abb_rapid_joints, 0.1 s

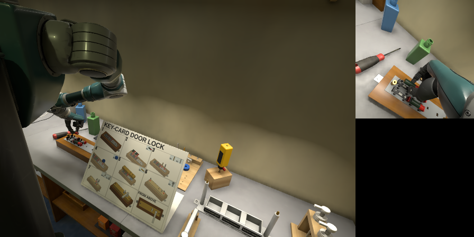R joints 62 3 -104 72 -146 83 -60, 529 86 96, -4 4 -100, 83 -55 -5, 2, tips 16 36 124, 16 59 126, 7 45 62, -10 43 56, -22 42 51. Torso joints 905. Base. Camera -395 -277 637, 88 -21 -42, -18 -98 11
MoveAbsJ [61.7,2.6,-103.5,72.5,-146.2,83.4,-60.4], vmax, fine, tool0;
g_MoveTo 1.9;
Set_thumb [16.3,35.5,124.3];
Set_index [16.4,59.3,125.5];
Set_middle [6.9,45.5,62.3];
Set_ring [-10.3,42.7,56.1];
Set_little [-22.0,42.0,51.0];
Set_torso [904.7];
Set_base [0.0,0.0,0.0];

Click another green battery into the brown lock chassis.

MoveAbsJ [61.2,-0.6,-103.5,68.9,-146.7,87.1,-57.1], vmax, fine, tool0;
g_MoveTo 0.0;
Set_thumb [17.7,44.7,121.4];
Set_index [17.6,50.3,122.6];
Set_middle [6.9,45.5,62.2];
Set_ring [-10.5,43.0,56.0];
Set_little [-21.5,42.0,50.8];
